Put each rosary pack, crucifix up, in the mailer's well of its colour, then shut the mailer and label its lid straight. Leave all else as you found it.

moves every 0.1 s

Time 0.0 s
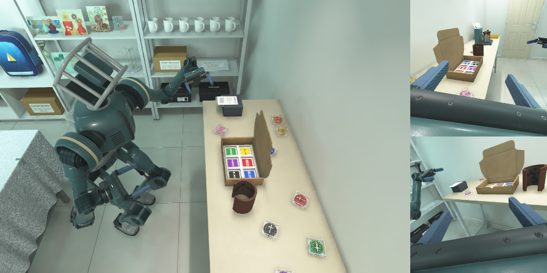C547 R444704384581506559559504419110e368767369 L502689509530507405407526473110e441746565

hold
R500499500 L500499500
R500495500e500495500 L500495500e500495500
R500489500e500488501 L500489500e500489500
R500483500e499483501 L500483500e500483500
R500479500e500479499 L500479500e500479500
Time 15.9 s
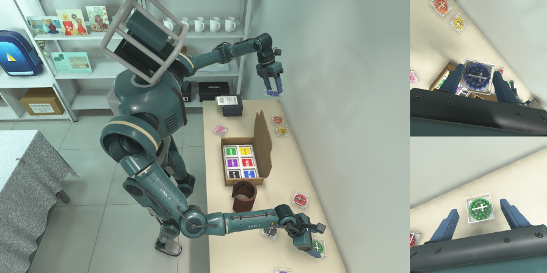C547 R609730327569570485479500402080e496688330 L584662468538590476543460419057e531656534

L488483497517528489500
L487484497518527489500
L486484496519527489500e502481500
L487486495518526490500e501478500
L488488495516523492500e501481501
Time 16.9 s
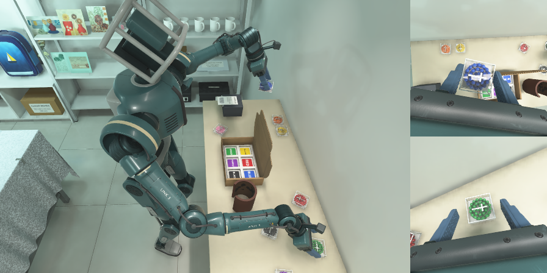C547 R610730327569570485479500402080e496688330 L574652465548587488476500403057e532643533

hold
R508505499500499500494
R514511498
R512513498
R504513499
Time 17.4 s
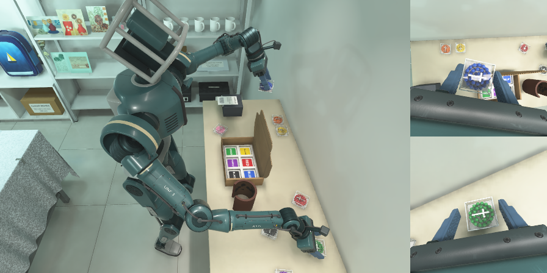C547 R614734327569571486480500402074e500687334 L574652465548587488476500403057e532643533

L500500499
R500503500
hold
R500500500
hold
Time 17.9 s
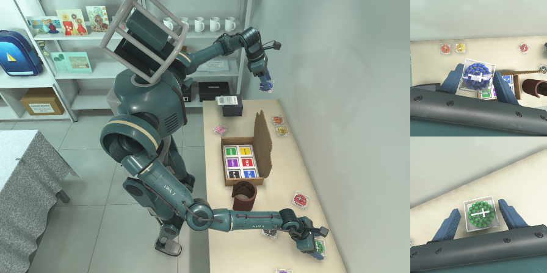C547 R614736327570570486480500402074e501687335 L574652465548587488476500403057e533643533

R499500499500500500475
hold
hold
hold
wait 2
R500498500
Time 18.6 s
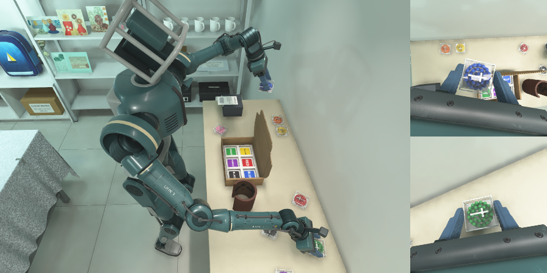C547 R614736326570570486480500402057e501687335 L574652465548587488476500403057e533643533

R499492500500500501490
R496482501
R488469502500500500500
R478459503
R469453504500501500500e475501472 L499499500500500499500
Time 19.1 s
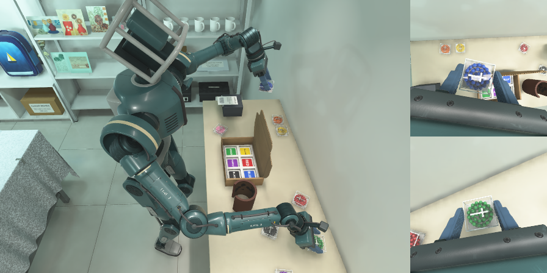C547 R609724327569571486480500402057e495686328 L574652465548587488476500403057e533643533

R463452505e474500473
R461452506
R461452506501501501500 L500500500
R460452506
R460453506
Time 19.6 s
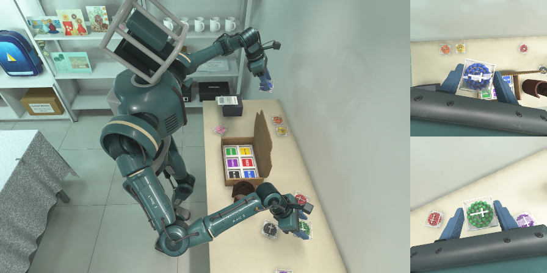C547 R589699330569571485478500402057e483684315 L574652465549586488476500403057e532643533

R459453507500500500500
R459452507500501500500
R459454508
R459453508
R459454507501501501500e496483490
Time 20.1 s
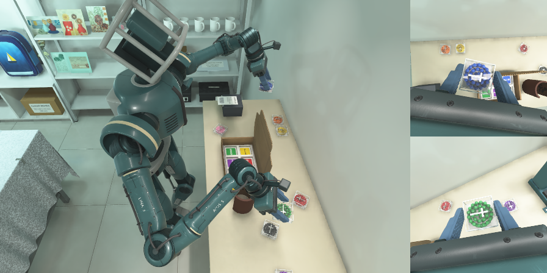C547 R567674334569570484478500403057e476675306 L574652465549586488476500403057e533643533

R459454507
R461457507500501501500e497472488
R464461505e491461484
R470468504500501500500e486461484
R477476503e487467489
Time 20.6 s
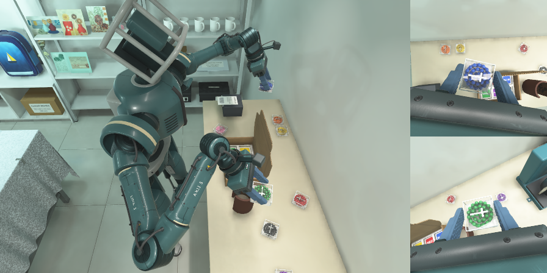C547 R547654338569571483476499403057e472660300 L574652465549586488476500403057e533643533

R487486502e492480494
hold
hold
hold
B499500501
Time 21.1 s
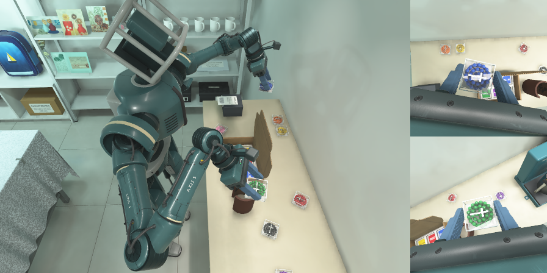C547 R544650338569571483476500403057e470655298 L574652465549586488476500403057e533643533

R500499500 B498497509
B495492524
B493485541
B490480555
B489477566
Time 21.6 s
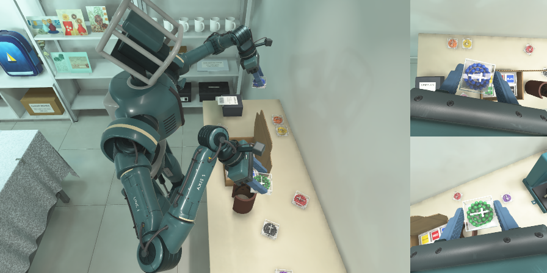C547 R549650345570571490487500401057e480655297 L566652473550586493486500401057e517643537

B488476570
B489475570
B489477564
B491482553
B494487538
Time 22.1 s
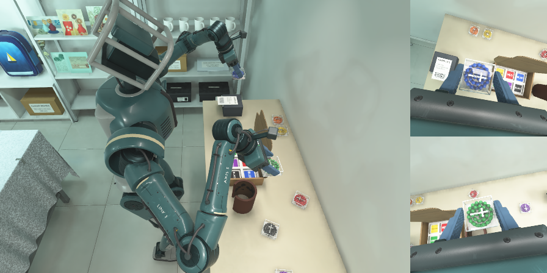C547 R558650360570571507510500401057e503655298 L544651489550586505510500400057e482643540

B497493521
hold
hold
hold
hold
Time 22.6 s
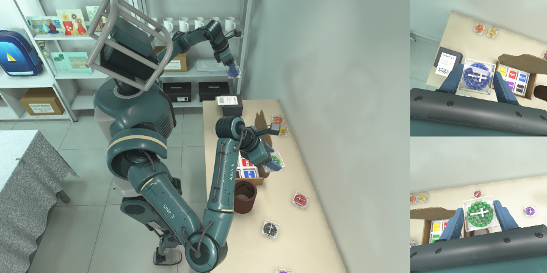C547 R560650363570571510514500401057e506655298 L541652491550586507514500401057e477643540

hold
R498507511
R496515524500501501500e513497512
R494524536499501502500e519495517
R492530542499502502500e523495522
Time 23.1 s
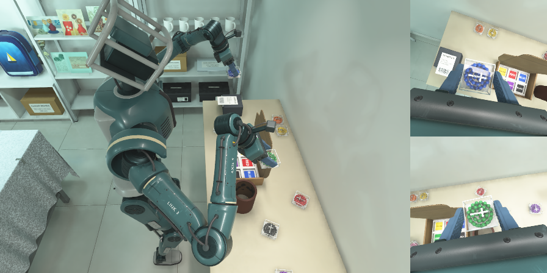C547 R559656371569572508513500401057e511654302 L541652491550586507514500401057e477643540

R490536545499502502500e525497527
R488539545e524498531
R486541544500501502500e523504534
R485543543500501501500e522506537
R485543542499501501500e521506540
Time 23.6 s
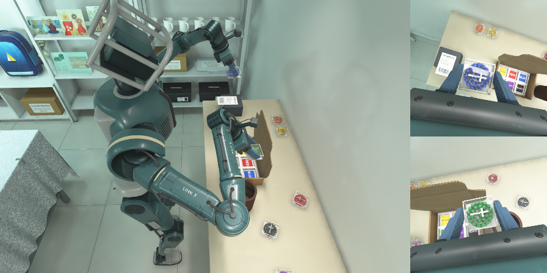C547 R553676395567574505509499400057e524655319 L541652491550586507514500401057e477644539

R483542541
R482541542500500500500
R481541542501500500500
R480540542502500499500
R478540543
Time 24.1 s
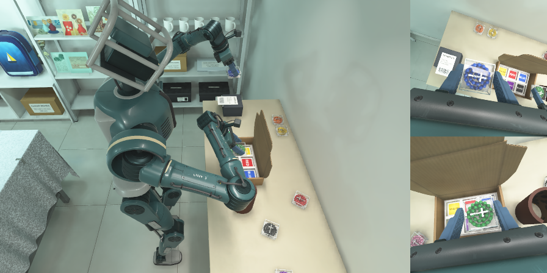C547 R544699417567574505508499400057e531665343 L541652491550586507514500401057e477644539

R477537543501501498500
R476536542501502498500
R475533540501502498500
R477529537501502498500
R481523531501502498500
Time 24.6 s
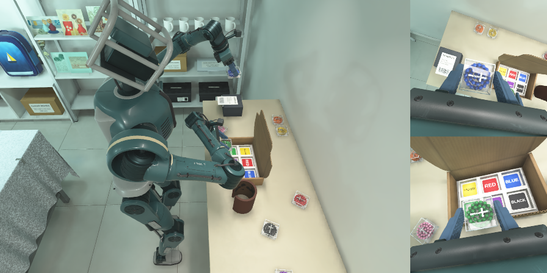C547 R532717439570572503505500400057e526678369 L541652491550586507514500401057e477644539

R485517523501502498500
R492509512
R497503504
hold
hold
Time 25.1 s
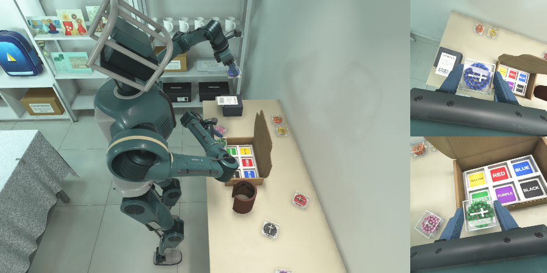C547 R528722445571570502503500400057e523681377 L541652491550586507514500401057e477644539

R512499500499500502500
R524498500499500503500
R530498500
R526501500500499502500
R519508500
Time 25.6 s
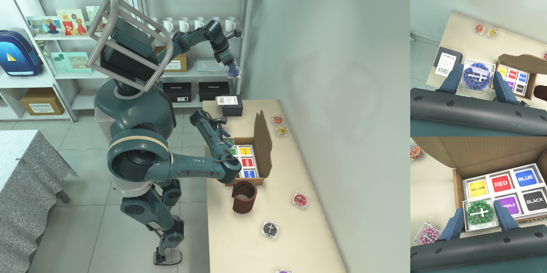C547 R538721445568573502503500400057e525678373 L541652491550586507514500401057e477644539

R514515500
R507521500
R502522500
R500520500
R500516500
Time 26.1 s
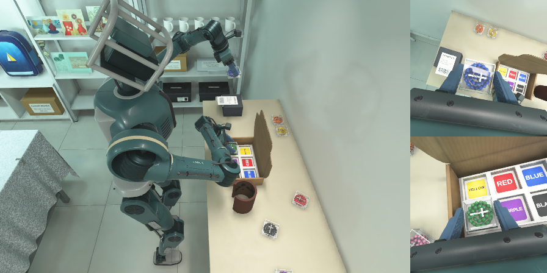C547 R542731445568573502503500400057e524681372 L541652491550586507514500401057e477644539

R499514500
R499511500
R500506500
hold
hold
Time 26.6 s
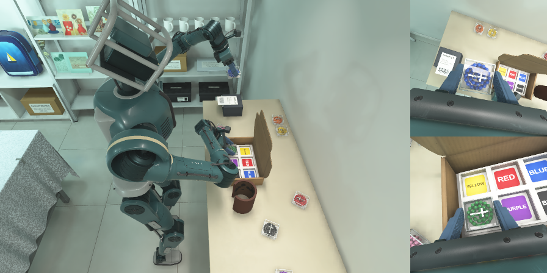C547 R542735445569573502503500400057e523683372 L541652491550586507514500401057e477644539

R500503500500500501510
R500503500500500501504
hold
R500501499
R500500499 L501502500
R499493499 L503513500499500501500
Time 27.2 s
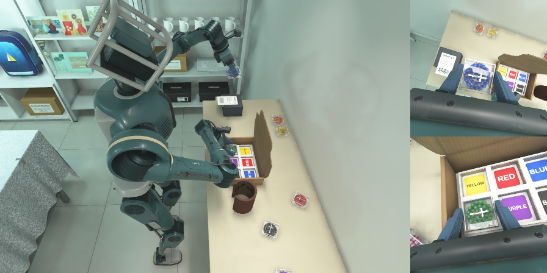C547 R542736445568573502503500400061e523683372 L541652491550586507514500401057e477644539

R498484499 L505526498498500502500
R496475499 L506539495498499502500
R496470495502498499500 L507548491497499502500
R506469480507494496500 L505554486496500503500
R520470465511489492503 L502555480496500503500
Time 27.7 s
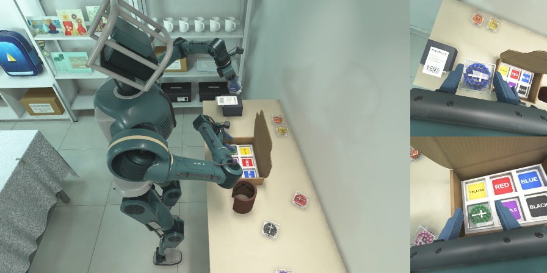C547 R542723442570571508507504400061e527678366 L544673488546589504515496401057e476652540

R527473456514486490500 L498554473496500502500
R526475455515485490506 L495551468496500501500
R519475453515484489500 L494546462496501501500
R510474452514483488505 L495540457495501500500e517522484
R499474451514483488500 L499531449495503497500e522521480
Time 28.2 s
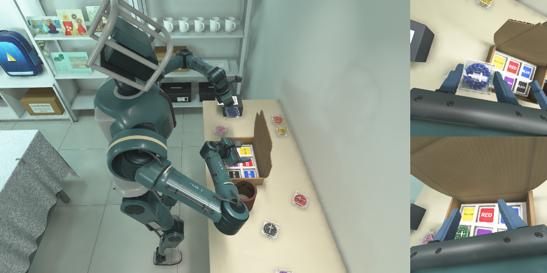C547 R552709418575550544537524410072e522667321 L543699471544590497514490402057e481664535

R491475452513483488503 L504522444494504494500
R494480456509484490500 L508510441494506493500
R503484459505485491503 L511503441495506492500
R515488462501487492500 L510505442497506493500
R523491463499488494500 L507513443501504496500
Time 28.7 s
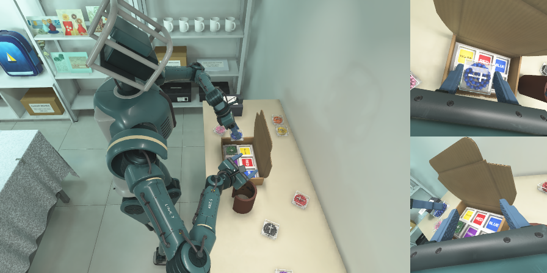C547 R552698395566529569565525428078e494657290 L547706440553583486503481402057e495674518

R530493466497489496500 L504522446504503498500
R531496470495490497500 L501528450507501500500
R527498477495493498500 L498531456509500502500
R523502483496495499500 L497530463509499503500
R528506486494495499500 L497527471508499503500
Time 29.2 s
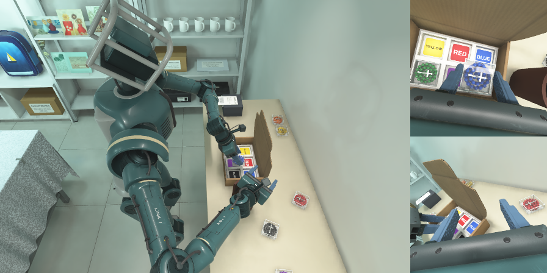C547 R567696380556531577576517437078e486657286 L547720415552585496502494400057e507681491

R535511485491494500500 L497522478506499502500
R544519486488494501500 L498512488503500501500
R548529489486495503500 L499504496
R549535494484495505500
R547538498482496506500
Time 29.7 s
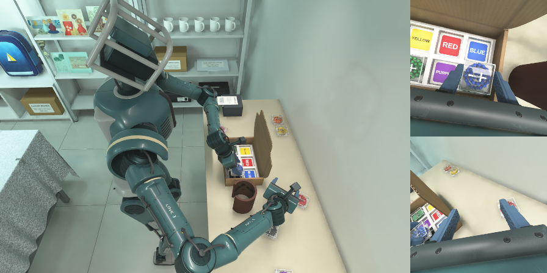C547 R589707374547549574582507443078e502660296 L546726409550586501503500400057e508683483

R543539500483498505500
R539537502484499505500
R530531503487499504500
R523523504490500503500
R512514502494500502500
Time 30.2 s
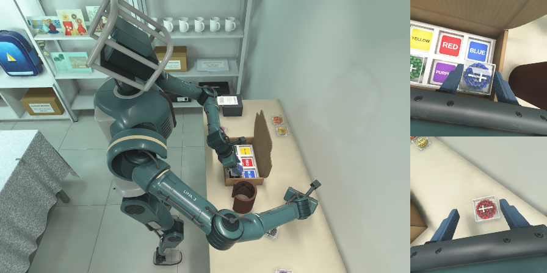C547 R607725375539569561584501445078e519663315 L546726409550586501503500400057e508683483

R505505501
hold
hold
R504507503500501499497 L514502502501499501500
R508514506500502499496 L528503504
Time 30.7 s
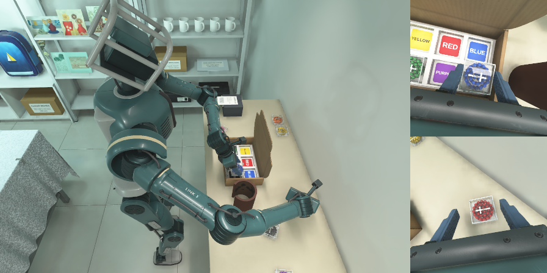C547 R609727376539571559583500445075e521664318 L548726410550587502503500400057e509682482

R507518507 L535504505500499500500
R505516504 L530506504
R502514502 L523507502500499499500
R501512501 L515509501
L507511500
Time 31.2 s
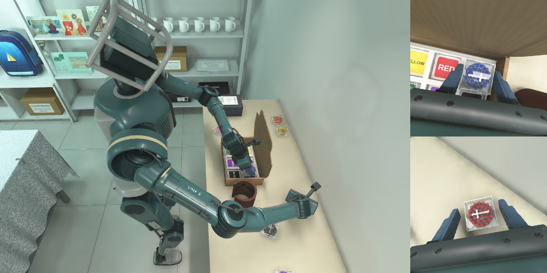C547 R611735378540571559583500444074e522670323 L562730411550587503505500400057e510681480

R500503500 L502512500
R500500500 L500511500
L499512500
L500511500
L500510500
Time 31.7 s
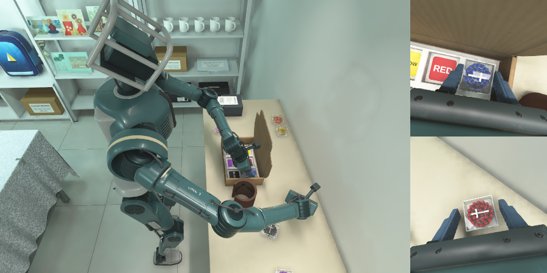C547 R611735378540571558583500444074e522670324 L562736411550587503505500400057e509683480

L500506500
hold
hold
R500500500500500500475 L500502500499500500510
L500501500499500500504
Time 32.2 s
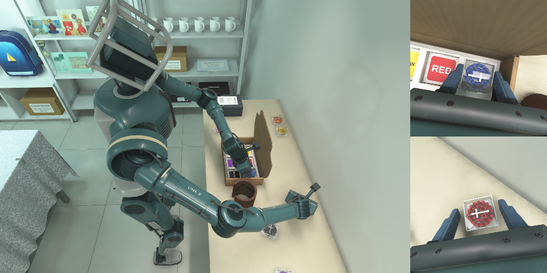C547 R611735378540571558583500444069e522670324 L562737411550587503505500400061e508684479

hold
hold
hold
hold
R500499500 L500499500
R498492499501500499490 L499492500
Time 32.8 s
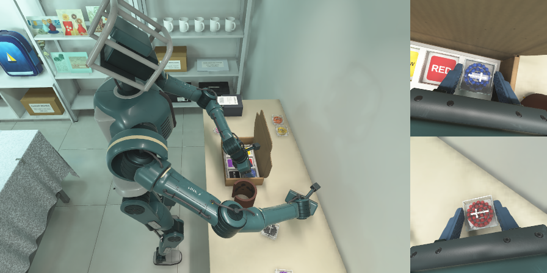C547 R611735378540571559583500444057e522670324 L562737411550587502505500400061e508684480

R495483498502501498500 L497483500
R486473495504501496500 L494475503
R477466493507502495500 L491473509
R468460489511502493500 L488476528501500499500
R461458488513503491500 L486481546501499498500
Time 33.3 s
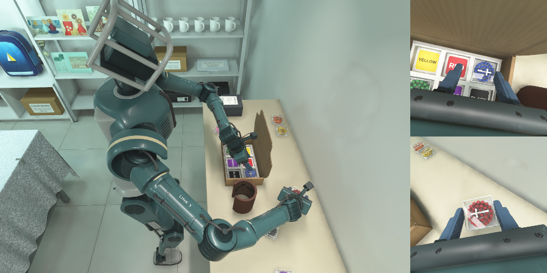C547 R600719374548559564581499441057e513663307 L558725419551586503505500400061e509680486

R457458487514504490500 L486486558501499498500
R455459490515505490500 L487489561501499497500
R454462494516507491500 L489490561501499497500
R453465499516510492500 L490491561501499497503
R453470507516513494500e462492481 L493491562501500497500
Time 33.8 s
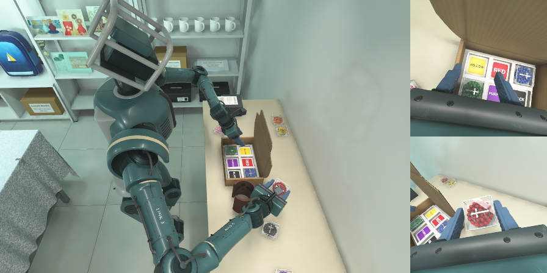C547 R576699370566532568571503430057e488658287 L552719450556583504506501400064e497675515

R455476515515515496500e474496489 L497491562500500497504
R461484522514515498500e490501496 L504491561500499497500
R467490526512515499500e504510503 L512492558500499496503
R473492531510515499500 L525492554499500495500
R478497536508514500500 L536494548499500495504
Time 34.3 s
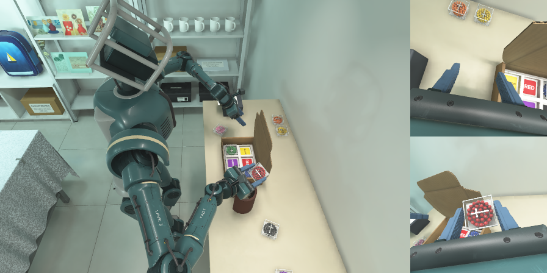C547 R558693383583516553550518415057e484661286 L559714481562578504506499400074e478666536

R485503543504514501500 L546496541499501495500
R490512549500513503500 L554498533498501495505
R492522549494513509500 L557501523499502496500
R491533547490513515500 L560505515500503496500
R489539544488513520500 L559512501501504497500
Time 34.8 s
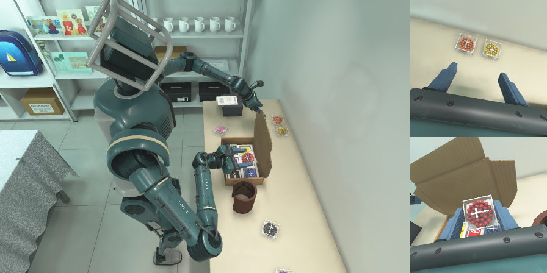C547 R552704408590532530526517405057e505686312 L587714494568574500503497400079e484665533

R487542542487512522500e525530577 L557518488501504497500
R487541538487511522500 L549521476502504497500
R488538533487510521500 L540521472502503498500
R489531527489509518500 L530518472502502498500
R491523520492506514500 L522514476501502498500
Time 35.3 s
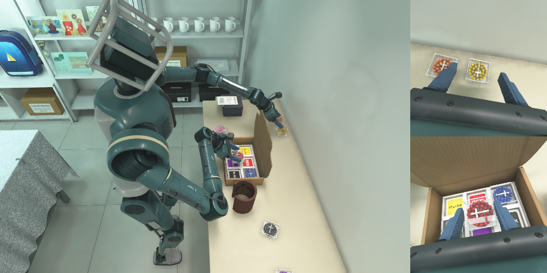C547 R547723426574567504504501400057e513698348 L609724483570571498497500400079e501671513

R495513511496503508500 L511509485
L504503493
hold
L500500499
R500500500
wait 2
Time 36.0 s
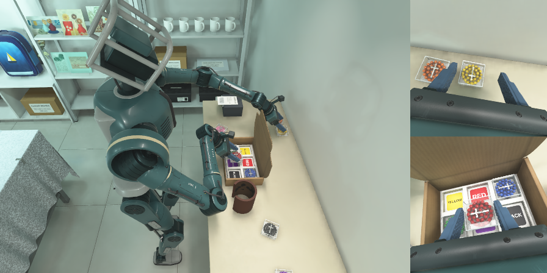C547 R546725427571571501503499400057e513699353 L611726481570571497496500400079e504672509

L500501499
hold
hold
hold
R513500500500501501500 L505508502500499500497
R526500500500501502500 L509517505
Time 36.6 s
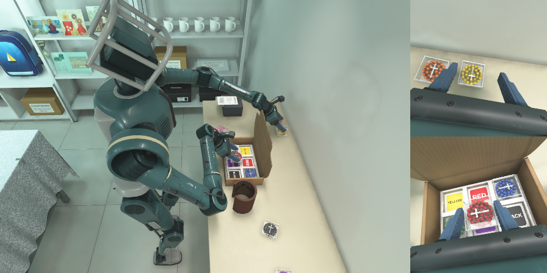C547 R547725427571571501502499400057e513699353 L611727481571571498497500400076e504672508

R532501500501500502500 L510522505500499500500
R529503500501500502500 L507520505
R522506500 L504516502
R514509501 L502512501
R507510501 L500508500500499500497
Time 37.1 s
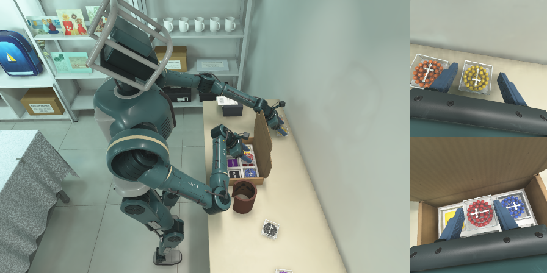C547 R561728427568573501501500400057e515696352 L615736483570571498497500400076e506676501

R502511500
R500512500
R499512500
R499512500
R500510500
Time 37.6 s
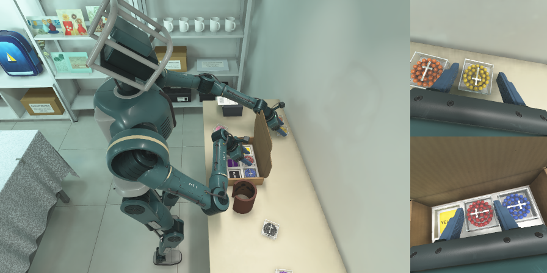C547 R561734427568573501502500400057e514698352 L614737483570571499498500400073e506676500

R500506500
hold
hold
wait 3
L501500501
hold
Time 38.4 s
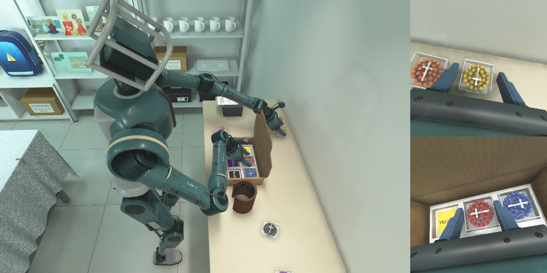C547 R561735427569572501501500400057e513698352 L615737483570571499498500400073e506676500

hold
hold
R500502500499500500510 L500500500500500500476
R500502500499500500504
hold
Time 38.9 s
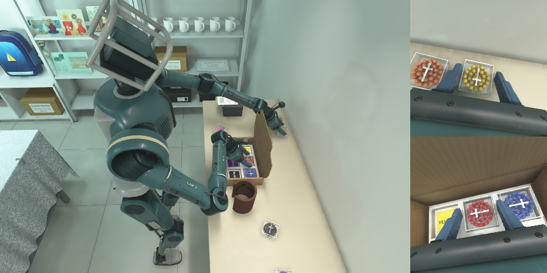C547 R561735428569572501502500400062e513698352 L615737483571571499498500400059e506676500

R500500500500500501500
R500500499
hold
R500495500 L499496501
R499487500 L497489502500500500490
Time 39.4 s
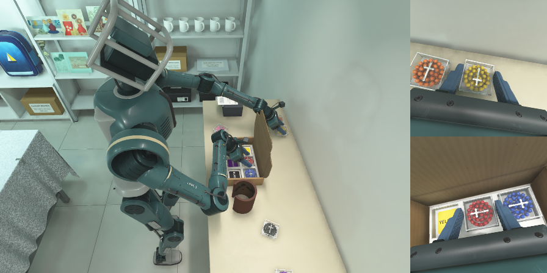C547 R561734427569573501501500400061e514698352 L614736483570571499498500400057e506676501

R496478499 L491478505
R493470496 L482469510501501500500
R494465485501500501500 L472463516
R499462469 L463463520501501499500
R504461455501500502503 L457466520501501499500
